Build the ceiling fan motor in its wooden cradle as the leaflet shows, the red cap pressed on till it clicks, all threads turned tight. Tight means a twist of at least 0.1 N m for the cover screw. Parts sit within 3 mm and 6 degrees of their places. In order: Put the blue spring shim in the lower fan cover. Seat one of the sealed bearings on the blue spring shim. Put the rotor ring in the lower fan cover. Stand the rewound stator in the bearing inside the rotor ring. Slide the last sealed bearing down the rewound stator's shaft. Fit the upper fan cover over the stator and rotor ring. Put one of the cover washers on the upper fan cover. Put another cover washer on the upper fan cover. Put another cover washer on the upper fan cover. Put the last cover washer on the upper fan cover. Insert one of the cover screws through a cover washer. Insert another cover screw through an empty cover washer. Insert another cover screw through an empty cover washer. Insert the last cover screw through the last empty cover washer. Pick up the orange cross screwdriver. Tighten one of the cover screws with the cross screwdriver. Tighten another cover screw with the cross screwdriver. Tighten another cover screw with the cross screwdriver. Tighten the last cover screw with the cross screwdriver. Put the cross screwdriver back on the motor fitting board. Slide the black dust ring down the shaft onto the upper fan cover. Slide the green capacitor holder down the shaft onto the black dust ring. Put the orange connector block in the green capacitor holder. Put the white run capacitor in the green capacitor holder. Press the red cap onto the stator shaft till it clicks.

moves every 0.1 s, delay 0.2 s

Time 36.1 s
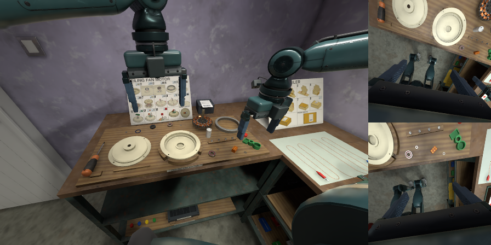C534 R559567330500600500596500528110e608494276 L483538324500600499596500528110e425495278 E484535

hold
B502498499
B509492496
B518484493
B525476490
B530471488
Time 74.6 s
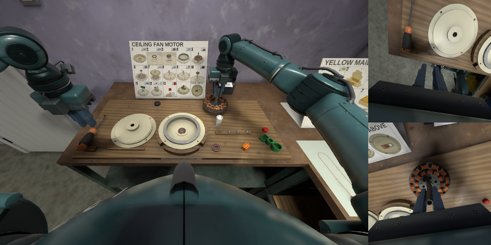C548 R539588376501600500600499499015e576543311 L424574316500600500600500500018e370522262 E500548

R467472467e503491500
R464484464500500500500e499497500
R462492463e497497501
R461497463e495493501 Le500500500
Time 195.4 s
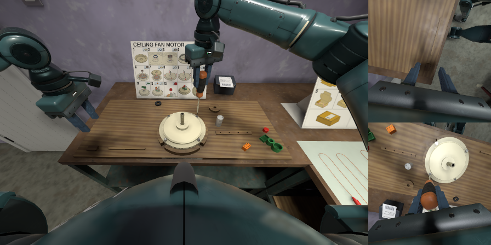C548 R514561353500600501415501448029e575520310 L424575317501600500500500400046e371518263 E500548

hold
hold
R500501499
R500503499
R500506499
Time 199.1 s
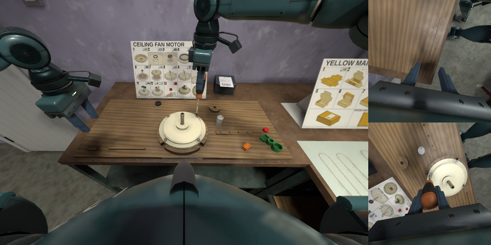C548 R514562352500600501478501403029e573504305 L424575317501600500500500400046e371518263 E500548

R500500500501441500500
R500500500501441500500
R500500500501442500500e501508503
R501500500500441500500
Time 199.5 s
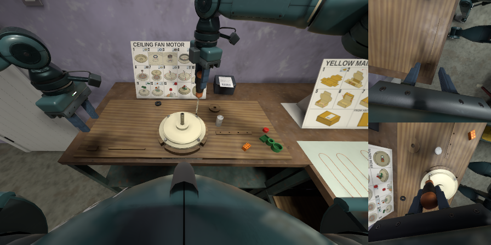C548 R514562352499600500551501414029e574507306 L424575317501600500500500400046e371518263 E500548

R500500500500441500500
R500500500500441500500e500506502
R500500500501441500500
R501500499501441500500
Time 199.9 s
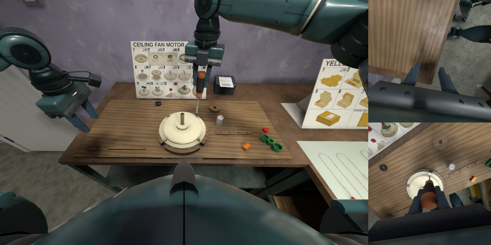C548 R514562352499600499599501485029e575512308 L424575317501600500500500400046e371518263 E500548

R501500500501441500500e500506502
R500500500500441500500
R500500500500441500500e500505501
R500500500501441500500
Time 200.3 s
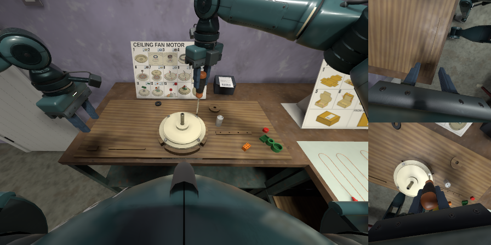C548 R514562352500600499575500566029e575514309 L424575317501600500500500400046e371518263 E500548

R500499500501440501500
R500500500500440500500e500504501
R501500500500441500500
R500500500501441500500
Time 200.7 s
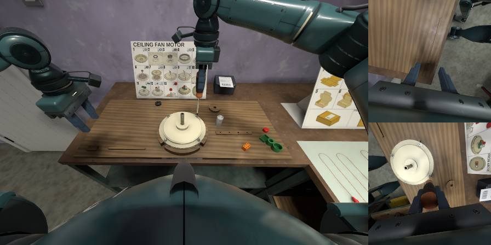C548 R514562352501600500496500600029e575517310 L424575317501600500500500400046e371518263 E500548

R500500500501441500500e502504500
R500500500501441500500
R500500500501441501500
R500500500500441501500e501503501
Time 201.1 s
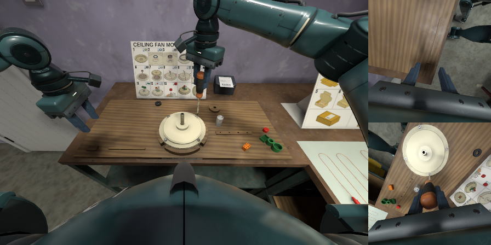C548 R514562352501600500421501561029e575519310 L424575317501600500500500400046e371518263 E500548

R500500501500441500500
R500499501501440500500
R500500500501444500500e501503500
R500500500500465500500
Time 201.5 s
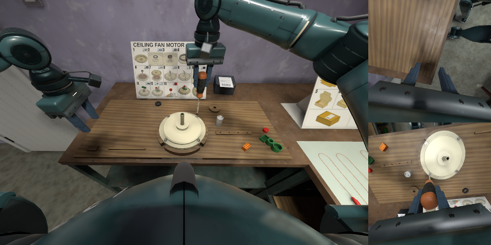C548 R514562352500600501402500478029e576521310 L424575317501600500500500400046e371518263 E500548

hold
hold
hold
R499501499
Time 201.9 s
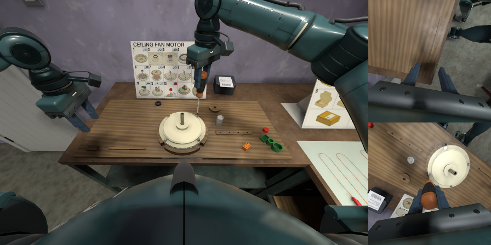C548 R514562352500600501427500431029e575521311 L424575317501600500500500400046e371518263 E500548

R499502499
R500506499
R500509500500504500500
R500507500500524500500
R500504500500546500500
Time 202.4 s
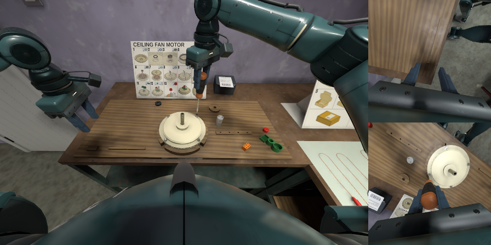C548 R514563352500600501427500431029e576522311 L424575317501600500500500400046e371518263 E500548

R500504501500557500500e501496499
R500504501500560500500e502495498
R500504500500560500500e499496500
R499504500500559500500e500497499
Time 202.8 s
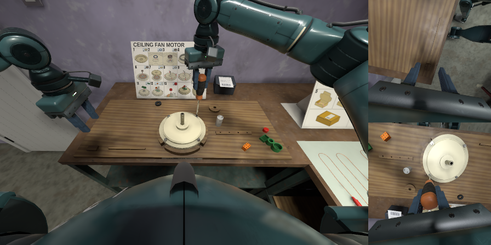C548 R514564352500600501402500480029e576522311 L424575317501600500500500400046e371518264 E500548

R499504501499560500500e498497500
R499504501499560500500e500498499
R500504500499560500500e500497499
R499504500500560501500e501497499
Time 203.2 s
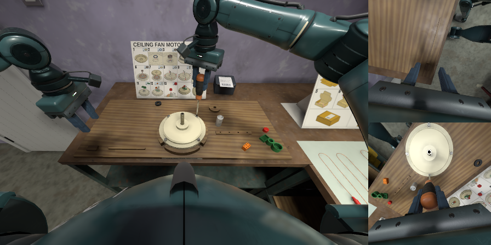C548 R514564352501600501422500563029e575519310 L424575317501600500500500400046e371518264 E500548

R499504500499560501500e501497499
R499504501499560501500e500496499
R499504501499559501500
R499504501499559501500
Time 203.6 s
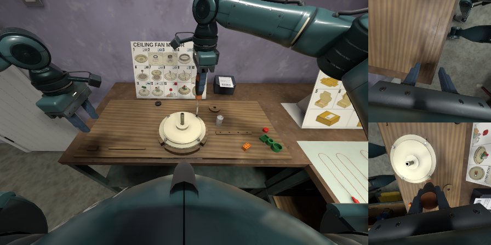C548 R514564352501600501500499600029e575517310 L424575317501600500500500400046e371518264 E500548

R499504500500560501500
R499504500500560501500e502495498
R499504501499560501500e500493498
R499504501499560501500e500494498
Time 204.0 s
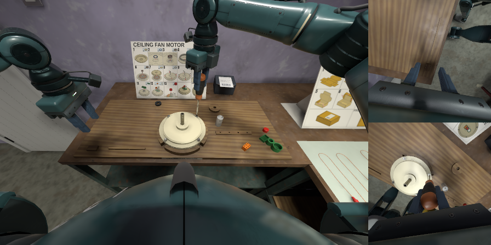C548 R514564352501600500576499564029e575516310 L424575317501600500500500400046e371518264 E500548

R498504501500560501500e501495498
R499504501500560501500e501495498
R499504501500560501500e502495498
R499504501500560501500e502494497
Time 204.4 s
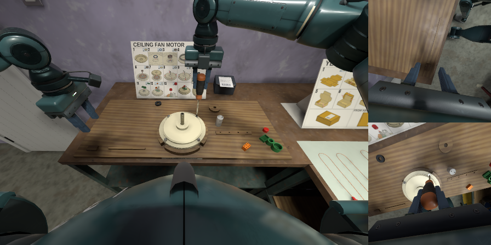C548 R514564352501600499598499482029e574512309 L424575317501600500500500400046e371518264 E500548

R499504501500560501500e501493497
R499504501500559501500e501493497
R499504500500559501500e501493497
R499503500501556501500e500493497
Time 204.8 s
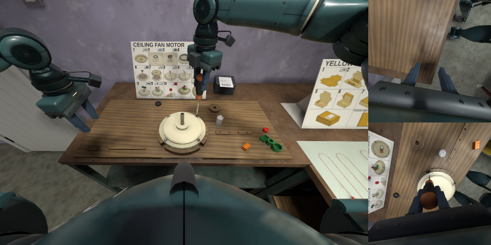C548 R514564352500600499548499412029e574509307 L424575317501600500500500400046e371518264 E500548

R499498500501536501500
R499493501500510501500
R499492501500478501500
R500496500501454500500e502505502
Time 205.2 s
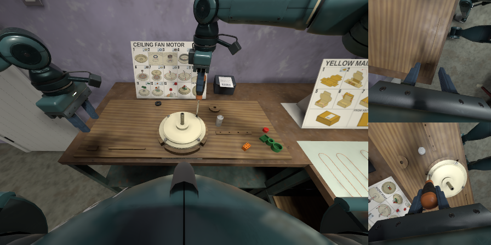C548 R514564352500600500478500403029e574506306 L424575317501600500500500400046e371518263 E500548

R500500500501443500500e501507503
R500500501500441500500
R500500500500441500500
R500500500501442500500e500506503
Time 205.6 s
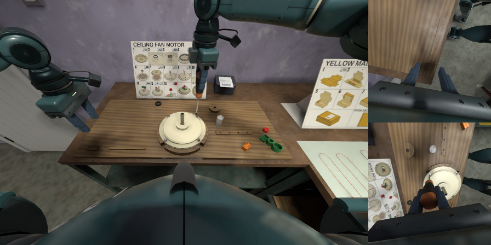C548 R514562352499600500532501405029e574508307 L424575317501600500500500400046e371518263 E500548

R500500500501441500500
R500499500501441500500
R500500500500441500500e500506502
R500500499500441499500
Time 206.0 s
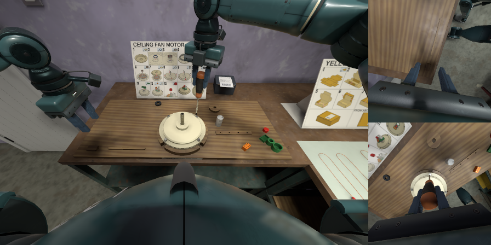C548 R514562352499600500593501464029e575512308 L424575317501600500500500400046e371518263 E500548

R500500499501440500500
R500500499501441500500e501507502
R501500500500441500500
R500500500500441500500e499503501
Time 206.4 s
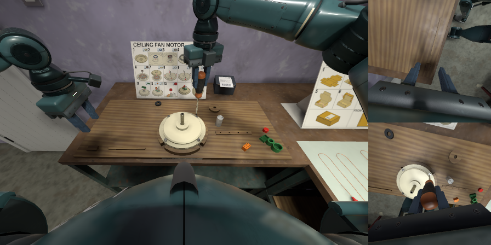C548 R514562352500600500587500549029e575515309 L424575317501600500500500400046e371518263 E500548

R500500500501441500500
R500499500501440500500
R500500499501440500500e501504501
R500500500501441500500
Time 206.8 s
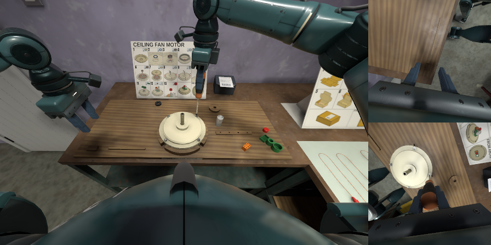C548 R514562352500600500518500598029e575517310 L424575317501600500500500400046e371518263 E500548

R501500500501441500500
R501500500500441500500e502504500
R500500500500441500500
R500500500501441500500
